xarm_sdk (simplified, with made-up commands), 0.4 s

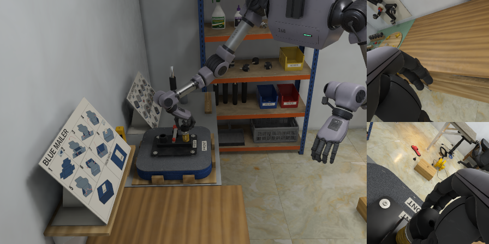R 387 -417 206, 0 0 -100, -83 56 0, 42, tips 15 17 124, 23 74 125, 5 76 126, -11 40 66, -27 37 59. L 389 330 417, 0 0 -100, -100 0 0, 60, tips 15 -9 125, 24 -85 126, 5 -85 125, -14 -85 122, -36 -85 110. Base. Camera 1329 711 1143, -54 -66 -52, -74 67 -7
right.set_servo_cartesian([386.8, -416.7, 205.8, 179.9, 0.1, -124.1])
right.set_gripper_position(375)
right.move_thumb(14.7, 17.4, 124.1)
right.move_index(22.9, 73.9, 125.2)
right.move_middle(5.0, 75.6, 125.7)
right.move_ring(-11.3, 39.8, 66.2)
right.move_little(-27.0, 37.5, 59.1)
left.set_servo_cartesian([389.3, 329.8, 416.7, 180.0, -0.2, -90.2])
left.set_gripper_position(535)
left.move_thumb(15.3, -9.3, 124.5)
left.move_index(23.9, -84.7, 125.7)
left.move_middle(5.0, -84.7, 125.2)
left.move_ring(-14.2, -84.8, 121.9)
left.move_little(-36.0, -84.7, 109.5)
base.move(0.0, 0.0, 0.0)

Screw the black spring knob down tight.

right.set_servo_cartesian([385.6, -414.7, 204.6, 180.0, -0.2, -159.1])
right.set_gripper_position(211)
right.move_thumb(17.1, 46.7, 116.7)
right.move_index(21.9, 59.3, 122.2)
right.move_middle(5.0, 60.6, 120.5)
right.move_ring(-11.3, 40.3, 63.7)
right.move_little(-27.0, 37.5, 56.1)
left.set_servo_cartesian([389.4, 329.7, 416.7, 180.0, -0.2, -90.2])
left.set_gripper_position(531)
left.move_thumb(15.3, -9.6, 124.5)
left.move_index(24.0, -84.5, 125.7)
left.move_middle(5.0, -84.6, 125.2)
left.move_ring(-14.1, -84.3, 121.8)
left.move_little(-35.9, -84.7, 109.5)
base.move(-0.2, -0.1, 0.0)
